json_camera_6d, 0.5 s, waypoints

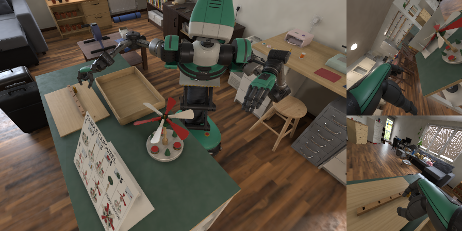R -516 -181 1083, -31 79 53, -93 -36 -2, 19, tips 15 23 125, 15 70 125, 7 44 74, -10 40 66, -21 39 60. L 318 -42 755, -11 92 39, 69 -21 69, 96, tips 15 12 123, 21 -106 124, 4 -106 125, -13 -107 122, -28 -104 102. Base. Camera 834, 2 -67 -74
{"right": {"position": [-0.516, -0.181, 1.083], "rotation": [-0.179, 0.503, -0.846, -0.932, -0.361, -0.018], "gripper": 0.019, "thumb": [0.015, 0.023, 0.125], "index": [0.015, 0.070, 0.125], "middle": [0.007, 0.044, 0.074], "ring": [-0.010, 0.040, 0.066], "little": [-0.021, 0.039, 0.060]}, "left": {"position": [0.318, -0.042, 0.755], "rotation": [-0.712, -0.343, 0.612, 0.694, -0.211, 0.689], "gripper": 0.096, "thumb": [0.015, 0.012, 0.123], "index": [0.021, -0.106, 0.124], "middle": [0.004, -0.106, 0.125], "ring": [-0.013, -0.107, 0.122], "little": [-0.028, -0.104, 0.102]}, "base": [0.000, 0.000, 0.000]}

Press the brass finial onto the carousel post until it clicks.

{"right": {"position": [-0.635, -0.205, 1.190], "rotation": [-0.618, 0.288, -0.732, -0.745, -0.513, 0.426], "gripper": 0.019, "thumb": [0.015, 0.023, 0.125], "index": [0.015, 0.070, 0.125], "middle": [0.007, 0.044, 0.073], "ring": [-0.010, 0.040, 0.066], "little": [-0.021, 0.039, 0.060]}, "left": {"position": [0.318, -0.042, 0.755], "rotation": [-0.712, -0.342, 0.613, 0.694, -0.211, 0.689], "gripper": 0.096, "thumb": [0.015, 0.012, 0.123], "index": [0.021, -0.106, 0.124], "middle": [0.004, -0.106, 0.125], "ring": [-0.013, -0.107, 0.122], "little": [-0.028, -0.104, 0.102]}, "base": [0.000, 0.000, 0.000]}
